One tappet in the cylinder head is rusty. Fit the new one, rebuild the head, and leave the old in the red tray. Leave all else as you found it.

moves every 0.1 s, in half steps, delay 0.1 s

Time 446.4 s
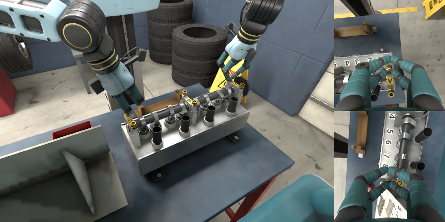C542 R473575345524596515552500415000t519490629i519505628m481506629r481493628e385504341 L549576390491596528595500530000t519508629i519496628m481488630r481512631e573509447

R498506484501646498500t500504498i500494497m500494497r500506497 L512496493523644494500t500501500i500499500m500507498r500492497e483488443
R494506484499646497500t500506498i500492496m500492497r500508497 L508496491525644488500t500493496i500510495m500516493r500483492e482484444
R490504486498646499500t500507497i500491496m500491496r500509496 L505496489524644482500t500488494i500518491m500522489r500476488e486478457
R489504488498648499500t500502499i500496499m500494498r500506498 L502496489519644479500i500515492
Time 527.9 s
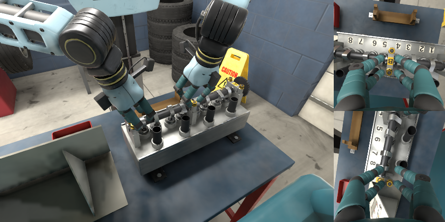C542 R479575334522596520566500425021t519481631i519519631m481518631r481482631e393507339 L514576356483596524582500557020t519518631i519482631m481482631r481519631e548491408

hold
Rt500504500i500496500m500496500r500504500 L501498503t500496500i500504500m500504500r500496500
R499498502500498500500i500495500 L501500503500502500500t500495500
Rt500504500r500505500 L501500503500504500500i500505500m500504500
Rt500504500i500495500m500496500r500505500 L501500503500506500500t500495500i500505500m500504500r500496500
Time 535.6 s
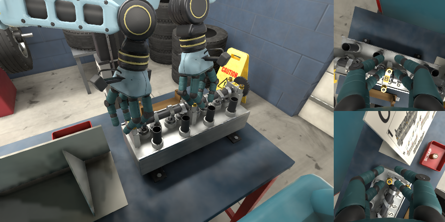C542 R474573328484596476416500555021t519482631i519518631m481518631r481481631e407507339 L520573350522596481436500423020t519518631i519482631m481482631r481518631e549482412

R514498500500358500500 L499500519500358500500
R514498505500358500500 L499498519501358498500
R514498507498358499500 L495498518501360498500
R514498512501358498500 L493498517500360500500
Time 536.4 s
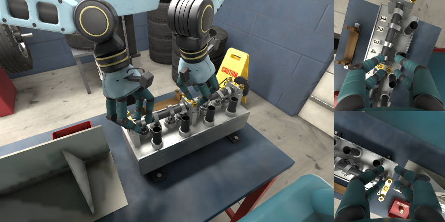C542 R479573329524596485448500415021t519482631i519518631m481518631r481481631e391504339 L518573356518596523579500438020t519518631i519482631m481482631r481518631e541488405

R502502518501358498500 L485502504500360500500
R499506516501364498500 L486506503500366500500
R497510515501378498500 L488510499502378501500
R496512514501400498500 L490512501501402503500
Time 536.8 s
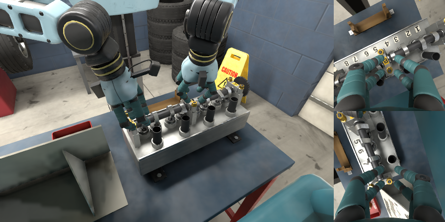C542 R479573332527596507524500403021t519482631i519518631m481518631r481481631e390505340 L515574356497596529599499513020t519518631i519482631m481482631r481518631e544489405

R498510511501432498500 L493510500499432502500
R497506508501460498500 L496506502499460502500
hold
R498500503500492500500
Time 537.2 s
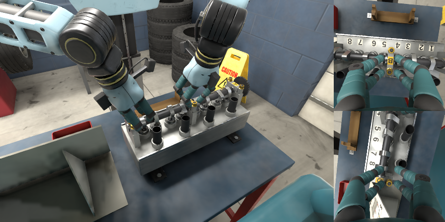C542 R479575334522596519565501424021t519482631i519518631m481518631r481481631e393507339 L514576356484596524583500555020t519518631i519482631m481482631r481518631e547490408

L499498502500498500500
hold
hold
R501498503498508499500t500503500i500497500m500496500r500504500 L501500503500502500500t500496500i500503500m500503500r500496500
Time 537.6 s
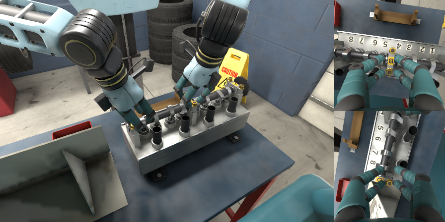C542 R479575334521596520567501426021t519482631i519518631m481518631r481481631e394507339 L514576356483596524581500558020t519518631i519482631m481482631r481518631e547490408

R501498503498514499500t500505500i500496500m500495500r500505500 L499500504500504500500t500495500i500505500m500505500r500495500
R499498502500514500500t500505500i500496500m500495500r500505500 Lt500495500r500495500
R500498500500510500500t500505500i500496500m500495500r500505500 L501498503500504500500t500495500i500505500m500505500r500495500
Rt500504500i500496500m500495500r500505500 Lt500499500i500501500m500501500r500499500
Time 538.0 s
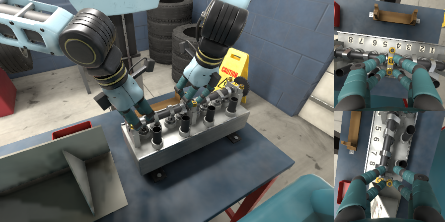C542 R479575334523596519563500423013t519486631i519515631m481515631r481485631e393507339 L514576356483596524582500557012t519514631i519485631m481485631r481515631e547490408

Rt500501500i500498500m500499500r500501500 Lt500497498i500506497m500506497r500493497
R501500503500504500500t500503498i500495498m500493497r500507497 L499500502500504500500t500492496i500513494m500514494r500485493
R501500503500508500500t500507496i500488494m500486493r500514493 L501500503498508499500t500487493i500520489m500521489r500477488
R502500501500518500500t500511495i500483492m500480490r500520490 L501498503498518499500i500517491m500521489r500477488
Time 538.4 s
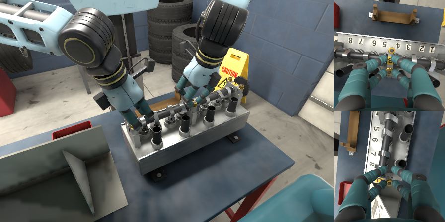C542 R479575333523596518561500421007t519489631i519512631m481513632r481487632e393507339 L514576356484595525583500556001t519509629i519492629m481488630r481513631e547490408

R501498498500534500500t500511495i500483491m500478488r500522488 L502498504500534500500t500494497i500510495m500517492r500481491
R502498494499570502500t500506497i500490495m500481491r500519491 L507498504500570500500t500501501i500499500m500508497r500491496
R502500489499606502500t500499500i500500499m500491496r500509496 L511498505500604500500t500505502i500494502m500502499r500497498
R502500487500632500500t500495502i500506502m500497499r500503499 L514498505500630500500t500505502i500494502m500502499r500497499
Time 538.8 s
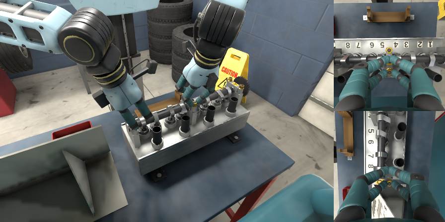C542 R479575333526596514546500411000t519494628i519505628m481511630r481488630e391507340 L515576356488596527592500540000t519507628i519495627m481488630r481512631e546491407

R500500486498644499500 L516498501500640500500t500501500i500499500m500506497r500493497
R495498487499646497500t500499500i500501500m500492497r500508497 L516500498499644497500t500493497i500510496m500516493r500484493
R493498488498648499500t500507496i500490495m500483492r500517492e519498496 L515498496499646497500t500488494i500518491m500522489r500477489
R491500489498648499500t500513494i500482491m500477488r500524488e535502495 L513498492499646497500r500478489
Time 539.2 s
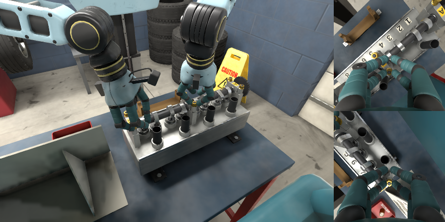C542 R480575330528596495482500402004t519490630i519510629m481512631r481487631e390506340 L517576356506596528597501476003t519510629i519491628m481487630r481513630e542491404

R488500492498650499500e545504494 L509498490500646500500t500495497i500509495m500518491r500482491
R484500494498650499500t500506498i500491496m500482491r500519491e554510495 L508498488500644500500t500501501i500499501m500509497r500492497
R485500497498650499500t500499500i500501500m500491496r500509496e555512496 L504500486500644500500t500505502i500493502m500503499r500498499
R483500500499650502500t500495502i500506502m500497499r500503499 L503500485500644500500t500505502
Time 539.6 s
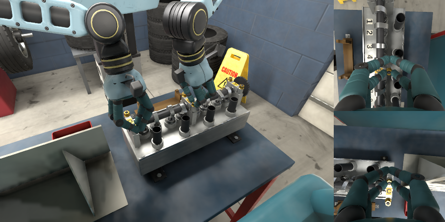C542 R477575327513596474410501456000t519494628i519505627m481511630r481489630e395506339 L520576354527596511539500408000t519507628i519495627m481487630r481511630e542487405

R483500503499648502500t500495502i500506502 L498500484500646500500t500501500i500499500m500507497r500494497e527476525
R486500507499646502500t500499500i500501500m500493497r500508497 L495500487498646499500t500493497i500510495m500517493r500485493e531480528
R486500510499642502500t500507497i500490496m500484493r500517493 L492498487498644499500t500487494i500518491m500523489r500478489
R488500511499634502500t500512494i500482491m500477488r500524488 L490498491498638499500m500523489
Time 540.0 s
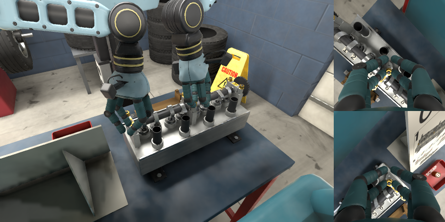C542 R474575327490596473407501538004t519489630i519510629m481512631r481487631e405509339 L520576351526596488459500409000t519509629i519493628m481487630r481511630e546484409

R489500512499622502500 L488498492500630500500t500495497i500508496m500519491r500483492
R493502514499610502500t500505497i500491495m500481491r500518491 L489500495500620500500t500501501i500499501m500509497r500493497
R494504513502600501500t500499501i500501501m500496499r500503499 L491500496500610500500t500505502i500492503m500503499r500499500
R497506512502588501500t500495502i500507502m500502501r500498501 L489500498500598500500t500505502
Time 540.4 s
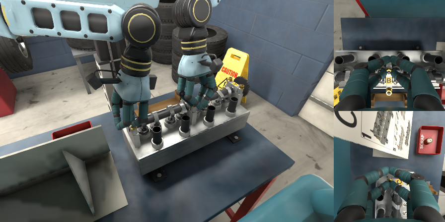C542 R472575329474596486455501589000t519494628i519505627m481507628r481494628e410512340 L517576349511596473408500461000t519507628i519495627m481487630r481511630e553483414

R498506511502580501500i500507502 L491500499500588500500t500501500i500498500m500507497r500494497e523510520
R499506512500574500500t500499500i500501500m500498499r500501499 L490500501499580502500t500493497i500510495m500516493r500484493e519510518
R501506510500570500500t500507497i500490495m500490495r500510495 L492500502499574502500t500487494i500518491m500523489r500477489
R501506510500566500500t500512495i500483492m500484492r500515492 L493500503499568502500m500522489r500478489
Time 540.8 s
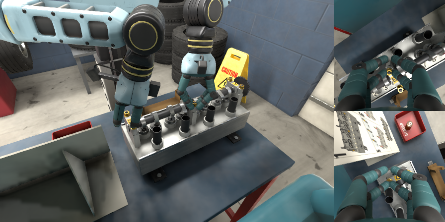C542 R472575331471596500501500600005t519489629i519510629m481507628r481493628e412515340 L515576349496596471401500513001t519509629i519492628m481488630r481512630e557485418

R502504508502564501500t500511495i500484492m500484491r500517491 L493500503500566500500t500495498i500509497m500518492r500482492
R502504508502562501500t500506498i500491496m500487494r500513494 L493502503500564500500t500502501i500499501m500508497r500492497
R502506508502562501500t500499501i500501501m500496499r500504499 L494506506500562500500t500505502i500493503m500499501r500500501
R502506508500562500500t500495502i500507503m500502501r500498501 L496506507500562500500r500502501
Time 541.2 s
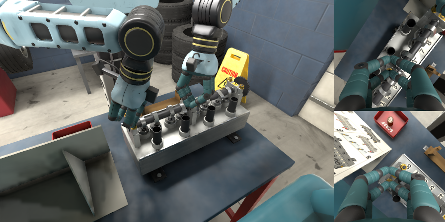C542 R472575333473596510537500593000t519494628i519505627m481506628r481493628e412516341 L514575349486596475413500549000t519507628i519495627m481493628r481507628e559487420

R503506507500562500500 L496506507500560500500t500500501i500499500m500501500r500498500
R503506507502562501500t500499500i500501500m500498499r500502499 L496508507502560501500t500496499i500506498m500505498r500494498
R506506506502560501500t500507497i500490495m500489495r500511495 L496508507502560501500t500494498i500508497m500506497r500493497
R506506506502560501500t500512494i500482490m500482491r500518491 L497508508502560501500t500495498i500508497m500507497r500492497
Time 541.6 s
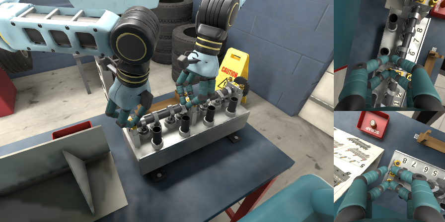C542 R473575334478596519567501574004t519490630i519510629m481507628r481493628e410518341 L513575350478596481435500576001t519509630i519492628m481493628r481507629e561491421

R506506506503560499500i500484492 L497508508500560500500t500495498i500507497m500509496r500491496
R507506504501560498500t500506497i500491495m500486493r500514493 L499508509500560500500t500502500i500498501m500500501r500499500
R507506504500560500500t500499501i500501501m500495499r500505499 L499508509500560500500t500503501i500495502m500498501r500501501
R507506504502562501500t500495503i500507503m500501501r500499501 L502508508500558500500t500503501i500495502e490516486
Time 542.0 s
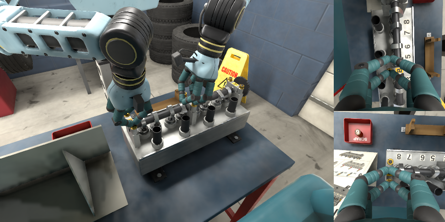C542 R474575335486596525588500548000t519494628i519505627m481507629r481493628e408519341 L512575351473596489464500593000t519508629i519495628m481493628r481507629e561495420

R506506502503558499500t500495502 L502508508502556501500t500499500i500500499m500501499r500497499
R503508502503542499500t500499500i500501500m500497499r500503499 L501508506502540501500t500493497i500511495m500510495r500489495
Rt500507496i500490495m500488494r500511495 Lt500488494i500518491m500516491r500483491
Rt500512494i500482491m500482491r500518491 Lm500517491r500483491
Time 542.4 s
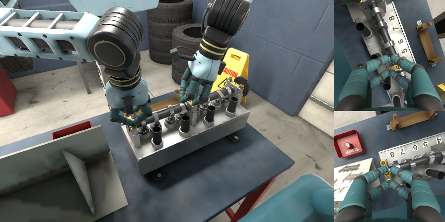C542 R475574335495596528598500518005t519489630i519510629m481507629r481493629e405520341 L512575352471596498494500600000t519508629i519494628m481492628r481507629e559497418

Rm500482490 Lt500497499i500505498m500509497r500491496
Rt500506498i500491496m500486493r500514494 Lt500504502i500495502m500499501r500500501
Rt500499501i500501501m500495498r500505499 Lt500504502i500494502m500498501r500501501
R500508500t500495503i500507503m500501501r500499501
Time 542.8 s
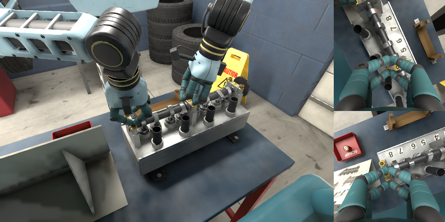C542 R475575335496596529599500514000t519493628i519505627m481507629r481493628e404521341 L512575353471596499497500600000t519508629i519495628m481493628r481508629e559497418

Rt500494502i500508503m500502501r500498501 Lt500503500i500496501m500497501r500502501
Rt500492502i500510503m500507502r500493502 Lt500506501i500493502m500493502r500507502
Rt500489501i500512502m500512502r500488502 Lt500510501i500489502m500488502r500512502
Rt500490500i500511501m500514502r500486502 Lt500510501i500489502m500486503r500514503
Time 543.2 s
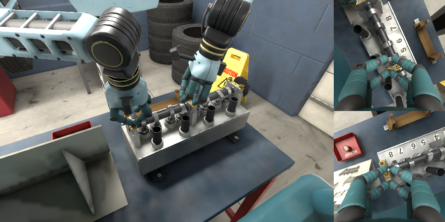C542 R475575335496596529599500514009t519487630i519512630m481507629r481493628e404521341 L512575353471596499498500600007t519513630i519489629m481492628r481508628e559497418

Rt500494500m500516502r500486502 L501508503500500500500t500506500i500493501m500489502r500515503
R501500503500500500500i500503500m500510501r500493501 Lt500502500m500494501r500516504
Rm500503500 Lm500498500r500517504
Rr500500501 Lr500516504
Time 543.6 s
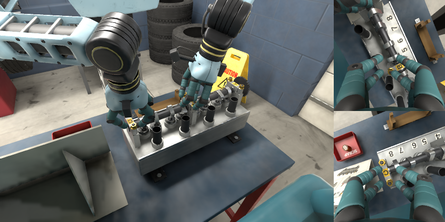C542 R475576335496596529599500514028t519478631i519522631m481522631r481478631e404521341 L512575352471596500498500600026t519522631i519479631m481479631r481515629e559497418

Lr500502501
Rt500501500m500499500r500501500 Lr500496500
Lr500494499
R499500502
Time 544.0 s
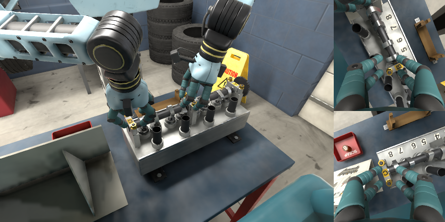C542 R475575335495596529599500514028t519478631i519522631m481523631r481478632e404521341 L512576352471596499498500600026t519522631i519479631m481479631r481526632e559497418

hold
hold
R497474505500498500500t500488500i500511500m500511500r500488500 L501474506t500512500i500488500m500488500r500511500
R494448513498490499500 L504448512501496498500
R483424532492470497500 L511426537500486493500
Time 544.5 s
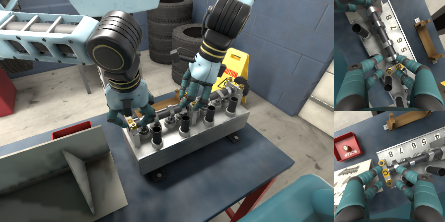C542 R475575335495596529599500514031t519477631i519524631m481524631r481477631e404521341 L512575353471596499498500600030t519524631i519477631m481477631r481524631e559497418

R469414556484444494500 L520422567501474488500t500503500
R456414584477418492500 L530426599502462482500
R446420601475400488500e454456493 L537436621505454479500e542434598
R440430607477394484500e448446494 L540442633507448478500e536442604
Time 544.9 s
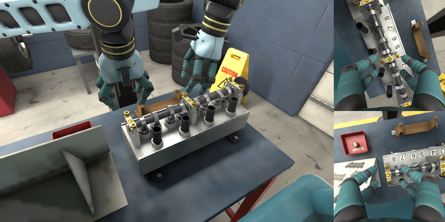C542 R471562342492598520592499539049t519467631i519533631m481532631r481467631e400516340 L515564361477597496486501599049t519533631i519467631m481467631r481533631e565488427

R441438602481396482500e448448499 L541446636510446478500e529452607
R447448590485408483500 L542450632512448479500
R455458574490424486500 L537454624513450480500
R470474548494450491500 L534460607514458483500
